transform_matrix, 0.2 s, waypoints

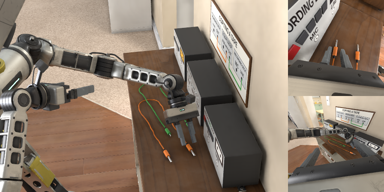R 329 -22 333, 38 87 -31, 92 -33 21, 110. L 633 159 33, 36 -57 -74, -84 -54 0, 28. Camera 814 -1012 1005, -23 80 -55, 97 24 -5
right matrix: -0.080 0.921 0.382 0.329 0.369 -0.329 0.869 -0.022 0.926 0.210 -0.313 0.333; gripper: 0.110
left matrix: 0.400 -0.844 0.358 0.633 -0.627 -0.536 -0.565 0.159 0.669 0.002 -0.743 0.033; gripper: 0.028

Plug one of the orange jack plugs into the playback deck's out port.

right matrix: -0.080 0.921 0.382 0.329 0.368 -0.328 0.870 -0.022 0.926 0.211 -0.313 0.334
left matrix: 0.401 -0.842 0.360 0.634 -0.625 -0.539 -0.565 0.157 0.670 0.001 -0.743 0.020
